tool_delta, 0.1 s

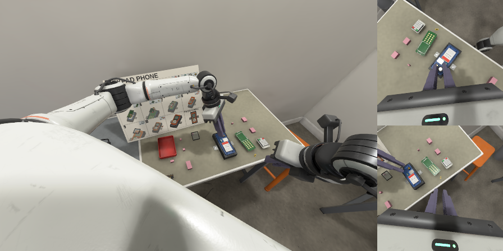R 288 416 170, 9 92 37, 89 10 -44, 16. L 155 485 340, 37 91 -19, -45 0 -89, 17. Base. Head 28 52. Camera 558, 0 79 62, 100 0 0

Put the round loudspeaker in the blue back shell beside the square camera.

R500500500 L498499513500501501497 B500500500
